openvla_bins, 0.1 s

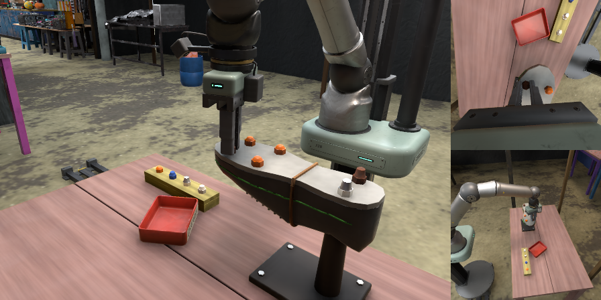R 8 -9 559, -2 92 40, 37 -36 86, 15. Base. Camera 430, 2 -92 -40

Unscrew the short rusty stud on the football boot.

128 128 128 128 89 112 0 128 128 128
